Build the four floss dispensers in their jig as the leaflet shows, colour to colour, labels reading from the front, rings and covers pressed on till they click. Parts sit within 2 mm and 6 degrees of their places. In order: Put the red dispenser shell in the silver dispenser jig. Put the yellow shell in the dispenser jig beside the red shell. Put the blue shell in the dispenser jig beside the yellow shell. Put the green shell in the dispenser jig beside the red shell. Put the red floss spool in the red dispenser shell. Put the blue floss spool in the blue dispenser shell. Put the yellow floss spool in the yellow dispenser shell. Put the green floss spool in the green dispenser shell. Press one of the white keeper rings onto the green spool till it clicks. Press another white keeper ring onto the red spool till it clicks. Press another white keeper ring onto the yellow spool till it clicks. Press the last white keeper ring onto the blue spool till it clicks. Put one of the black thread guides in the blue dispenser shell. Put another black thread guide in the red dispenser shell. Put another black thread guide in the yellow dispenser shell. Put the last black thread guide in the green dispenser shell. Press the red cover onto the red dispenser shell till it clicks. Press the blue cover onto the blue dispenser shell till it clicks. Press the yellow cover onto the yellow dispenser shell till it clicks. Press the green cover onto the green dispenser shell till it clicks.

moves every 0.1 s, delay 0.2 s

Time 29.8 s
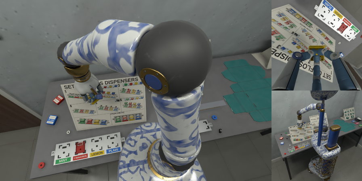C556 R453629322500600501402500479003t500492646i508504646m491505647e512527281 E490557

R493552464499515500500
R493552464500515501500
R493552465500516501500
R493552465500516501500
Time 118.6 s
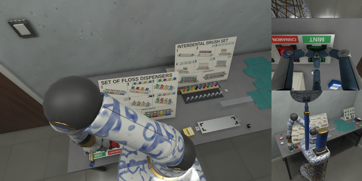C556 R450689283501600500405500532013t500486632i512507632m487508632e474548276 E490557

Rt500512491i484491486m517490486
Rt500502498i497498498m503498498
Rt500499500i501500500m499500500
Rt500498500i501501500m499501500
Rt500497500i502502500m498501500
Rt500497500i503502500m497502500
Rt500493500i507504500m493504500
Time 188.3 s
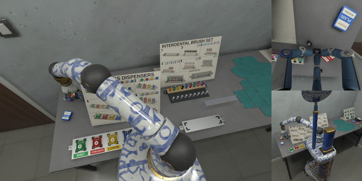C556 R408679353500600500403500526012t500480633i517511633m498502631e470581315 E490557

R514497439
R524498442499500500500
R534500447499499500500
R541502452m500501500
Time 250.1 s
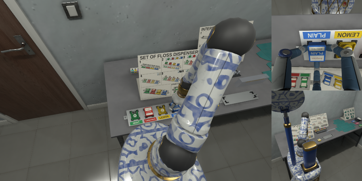C556 R563687343500600500406500533052t500466647i530517646m471517646e558546318 E490557

R500506500t500533483i461476474m538478475
R500508500m537478476
R500508500t500532484
Rt500531485i461477475
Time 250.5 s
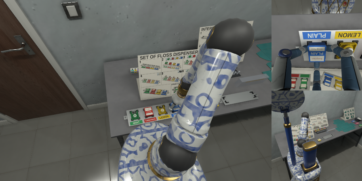C556 R564688343500600500406500533049t500468645i529517645m473516645e558547319 E490557

R500503499
R500499499
R500499500
hold
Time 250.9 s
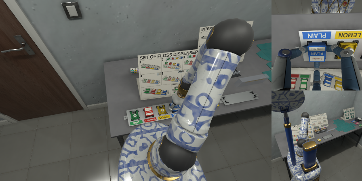C556 R564688343500600500406500533049t500468645i528517645m473516645e558547319 E490557

hold
Rt500517494i478487491m521488491
Rt500501500i499500500m501500500
Rt500499500i501500500m499500500
Rt500499500i501500500m499500500
Rt500499500i501500500m499500500
Rt500498500i501501500m499501500
Rt500494500i505502500m495503500
Rt500493500i506503500m494504500
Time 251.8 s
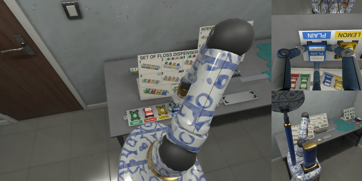C556 R564687343500600500406500533055t500464646i531519646m470517646e558547319 E490557

Rt500496501i504502501m495503501
hold
R500496500
R500489500
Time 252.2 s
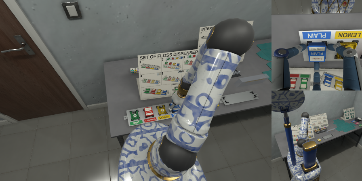C556 R564688343500600500406500533068t500458646i536521646m464521646e558547319 E490557

R503483500500504500500
R509480500500511500500
R517482501500520500500
R525488503500529501500
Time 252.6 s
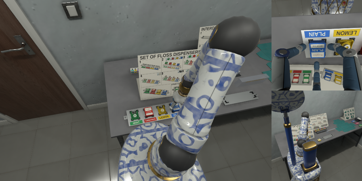C556 R565682343500600500407500537068t500458647i536521647m463521647e557544316 E490557

R531493504500535501500e505501498
R532496503500536500500e504502501
R531496503500536500500e505503502
R531496503500536500500
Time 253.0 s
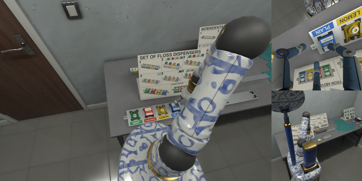C556 R576678344500600500432500574068t500458647i536521647m463521647e559542312 E490557

R532498503500536500500
R532499503500536500500
R532499503500536500500
R532501503500536499500
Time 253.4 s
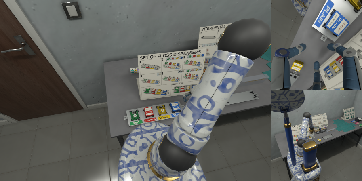C556 R589677346499600500480500598068t500458647i536521647m463521647e562544313 E490557

R531502503501536499500
R531503503501536500500
R532504503500536500500
R531505504500535499500
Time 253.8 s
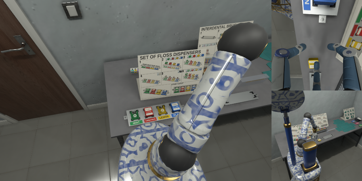C556 R603677347500600500534500594068t500458647i536521647m463521647e565548316 E490557

R531506504500535499500
R531506503501536500500
R529506503501533500500
R523505502500526499500
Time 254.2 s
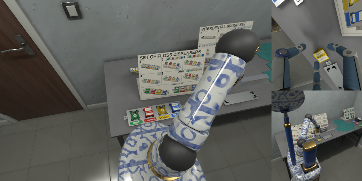C556 R616680349500600500577501563068t500458647i536521647m463521647e569555322 E490557

R517504502500519499500
R510503501501512499500
R506501500501507500500
R502500500
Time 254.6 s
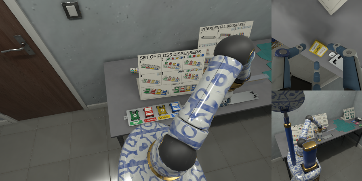C556 R625682350500600500595500532068t500458647i536521647m463521647e572562325 E490557

hold
hold
hold
R502509500500501499500
R503518500
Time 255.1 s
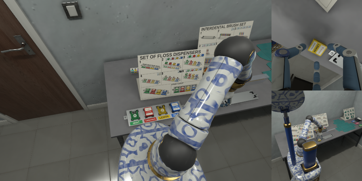C556 R626682350500600500596500528068t500458647i536521647m463521647e573563325 E490557

R503519500500501500500
R501515500
R500511500
R500507500
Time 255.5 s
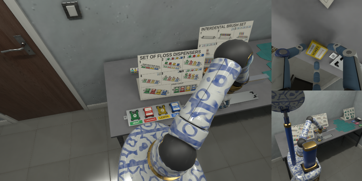C556 R627688350500600500596500527068t500458647i536521647m463521647e575566327 E490557

R500503500
hold
hold
Rt500505500i495497500m504498500
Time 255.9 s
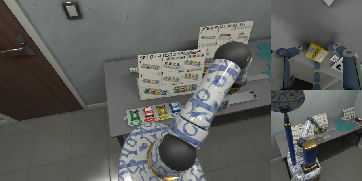C556 R627691350500600500596500527068t500458647i536521647m463521647e576569327 E490557

hold
Rt500505500i495497500m504498500
Rt500505500i495497500m505497500
Rt500505500i495497500
Rt500505500i495497500m505497500
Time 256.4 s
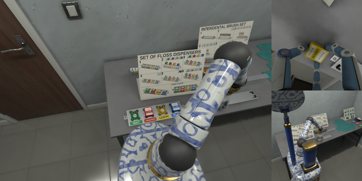C556 R627691350500600500596500527058t500464647i531519647m467519647e576569327 E490557

Rt500503499i496497499m504498499
Rt500506498i492495497m508495497
Rt500509497i488493495m512493496
hold
R500496500
R500489500499500500500
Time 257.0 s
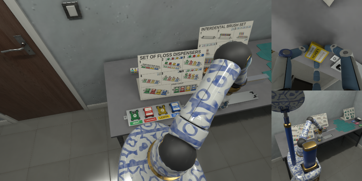C556 R627691350500600500596500527052t500467647i529517647m469517646e576569327 E490557

R497479499499499500500
R492470499500496500500
R480470497500490500500
R465478496500482500500
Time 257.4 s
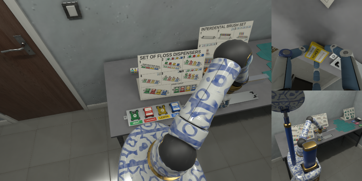C556 R627686350500600500596500527052t500467647i529517646m469517646e574566327 E490557

R454486495499477500500
R450489494499475500500
R448491494499475501500
R448493494499474501500
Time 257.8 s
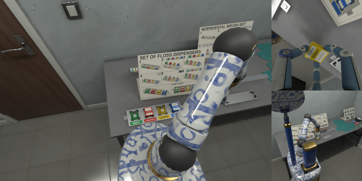C556 R614676348501600500587499549052t500467646i529517646m469517646e565553322 E490557

R448495494499474501500
R448496493499474501500
R448498493499475500500
R448501494500474500500
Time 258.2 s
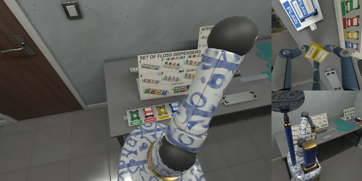C556 R592673346501600500562500578052t500467646i529517646m469517646e555543316 E490557

R449504495500475501500
R449505494499475501500
R448506494499474501500
R448508494499474501500
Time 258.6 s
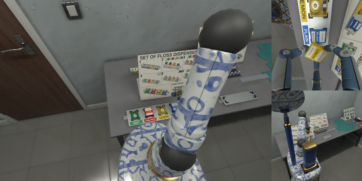C556 R570673343501600500529499596052t500467646i529517646m469517646e547538312 E490557

R455510494500478501500
R464512496500482500500
R476513497500488500500
R488513499
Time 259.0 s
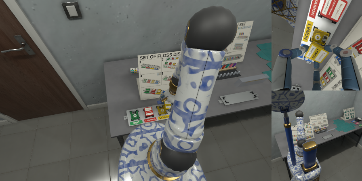C556 R548677340500600500492500600052t500467646i529517646m469517646e539538313 E490557

R497509499500499501500i489495497m512495496
R500504500
hold
hold
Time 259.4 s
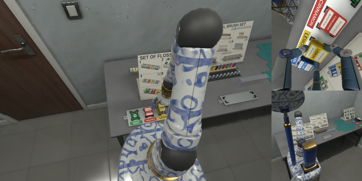C556 R542682339501600500481500598052t500467646i529517646m469517646e536541317 E490557

hold
R498504499497500495500
R496508499494500491500
R496508501495500493500
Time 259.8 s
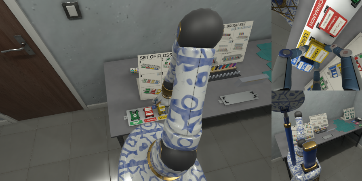C556 R542682339501600499481501598052t500467646i529517647m470517646e536541318 E490557

R500507500
R503504499
R504502498501500501500
R504502497504500505500
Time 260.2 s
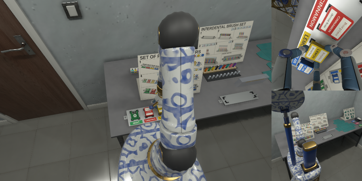C556 R541686339509599494482508598052t500467646i529517647m470517646e526545322 E490557

R504503498506500508500
R502502499504500506500
hold
R499500501501500501500
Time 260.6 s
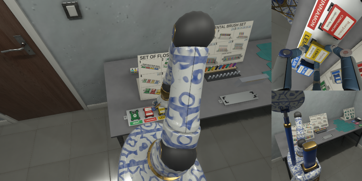C556 R542687338501600499481501598052t500467646i529517647m470518646e535544322 E490557

hold
hold
hold
Rt500506498i491496497m508496498
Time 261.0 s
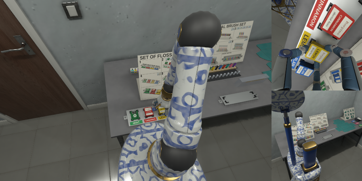C556 R542687338500600500481500598052t500467646i529517647m470518646e539544321 E490557

Rt500502499i497499499m503498499
Rt500499500i501500500m499500500
Rt500499500i501501500m499501500
Rt500498500i501501500m499501500
Rt500498500i502501500m498501500
Rt500496500i503502500m497502500
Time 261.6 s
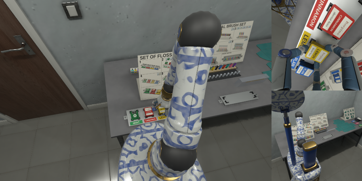C556 R542687338500600500481500598055t500466646i531518647m468518646e539544321 E490557

Rt500497500
Rt500497500i502501500m499500500
hold
R500499500
R500491499
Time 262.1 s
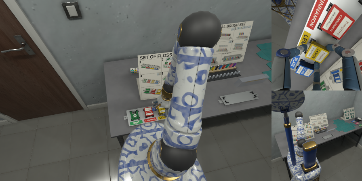C556 R542687338500600500481500598062t500461646i534520647m466520646e539544321 E490557

R500484499
R500488500
R500496501
hold
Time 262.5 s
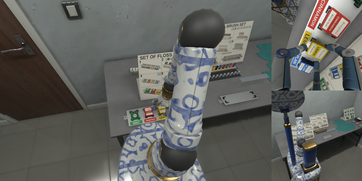C556 R542682338500600501481499598063t500461646i534520647m466520646e538541318 E490557

hold
Rt500502500i498499500m502499500
R500501500499499500500t500508500i493496500m507496500
Rt500511500i490494500m510494500
R500500500500500500500t500511500i490494500m510495500
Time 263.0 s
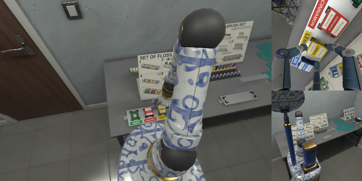C556 R542682338500600500481500598062t500461646i534520647m466519646e538541317 E490557

R500500500t500501500i498499500m501499500
R500501500t500504499i494496498m506497498
R500502500t500504500i497498500m503498500
R500503499t500504500
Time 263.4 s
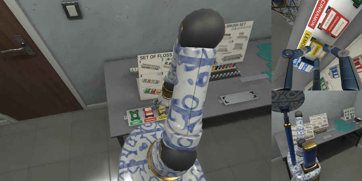C556 R542683338500600500481500598040t500472646i524514647m475514646e538541318 E490557

R500506499t500499501i501501501m499501501
R500509500t500503499i495497498m504498499
R500509500t500505499i493496498m507496498
R501507500t500507498i492496498m508496498
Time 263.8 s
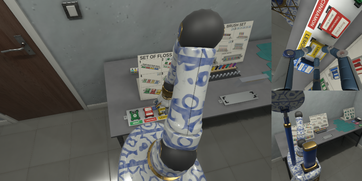C556 R542684338500600500481500598034t500475646i521512646m478513646e538542319 E490557

R500501500i492496498m509496498
R500496501t500504499i498499500m503498500
R500495501t500499501i506504503m495503503
Rt500499501
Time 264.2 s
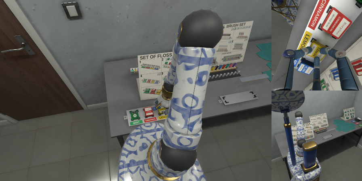C556 R542684338500600499481501598023t500477646i514508644m484509644e538542319 E490557

Ri506503502
hold
hold
R500493501500499500500t500497500i504502500m497502500
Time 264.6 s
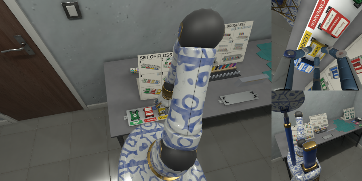C556 R542683338500600500481500598031t500476647i519512646m480512646e538541318 E490557

R499484504500498500500t500491500i508505500m492505500
R497474511500494500500t500486500i512507500m488507500
R495467519500490500500t500486500i513507500m487507500
R493458527500487500500i509505500
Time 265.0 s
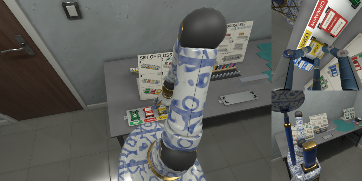C556 R542680339500600500479500598039t500472647i524514646m477514647e537539315 E490557

R491451531500485500500
R491448533500483500500
R491449534500482500500
R491449535500483500500
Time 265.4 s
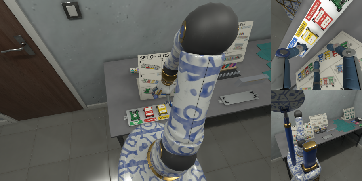C556 R539662350500600500462500592066t500459647i535520647m464520647e534532304 E490557

R491448535499483500500
R491448535499482500500
R491450535500482500500
R490452537500482500500
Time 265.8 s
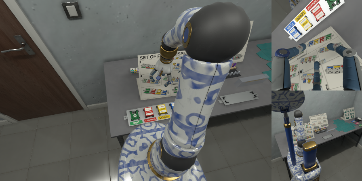C556 R535640364500600500439500580067t500458647i536521647m464521647e534530298 E490557

R490455539500483500500
R491465536500485500500
R493475530500487500500
R495484521501491501500
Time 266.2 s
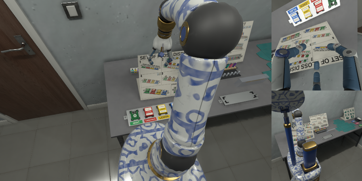C556 R531620380500600500421501561067t500458647i536521647m464521647e533532303 E490557

R497491513501495501500
R498496506500498500500
hold
hold
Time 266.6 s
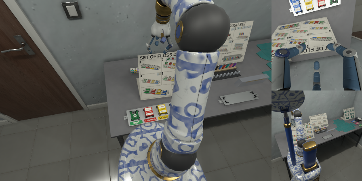C556 R529612389500600500413500550067t500458647i536521647m464521647e533535309 E490557

hold
B500499500
B503492500
B508480500
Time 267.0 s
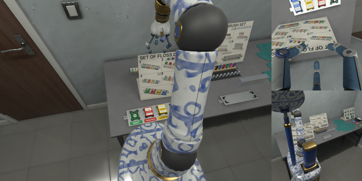C556 R529611390500600500413500549067t500458647i536521647m464521647e533536310 E490557

B513466500
B517455500
B519448500
B520446500
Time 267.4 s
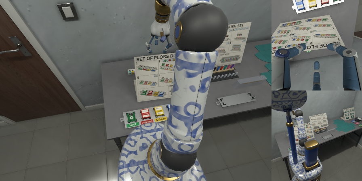C556 R529611390500600500413500549067t500458647i536521647m464521647e533536310 E490557

B520448500
B517455500
B513465500
B508479500
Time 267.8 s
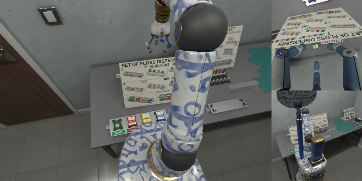C556 R529612390500600500413500549067t500458647i536521647m464521647e533536310 E490557

hold
R498499499
hold
hold
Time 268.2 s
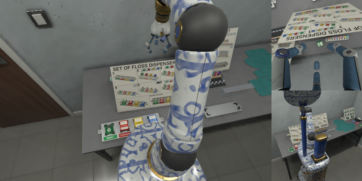C556 R529612390500600500413500549067t500458647i536521647m464521647e533536310 E490557

hold
hold
hold
hold
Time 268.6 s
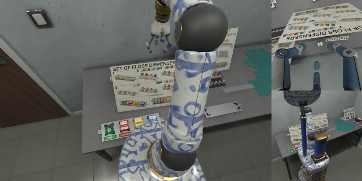C556 R529611390500600500413500549067t500458647i536521647m464521647e533536310 E490557

R499505503500498500500
R498511507500495500500
R497519513500492500500
R496526517500489500500
